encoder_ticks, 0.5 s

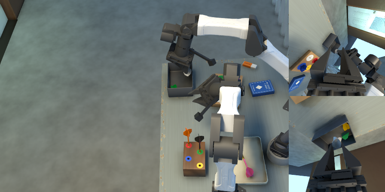R joints 27 46 41 79 94 9, 479 -91 118, 25 6 -97, -30 95 -2, 25. L joints 62 -3 116 28 132 -50, 345 61 174, 81 -10 -58, 57 -5 82, 32. Camera -246 841 1323, 49 -45 -75, -77 -62 -13
2354,2566,2513,2948,3112,2151,25,2753,2010,3366,2368,3549,1484,32

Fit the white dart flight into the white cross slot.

2357,2440,2696,2935,2992,2327,24,2823,2021,3511,2063,3558,1253,32
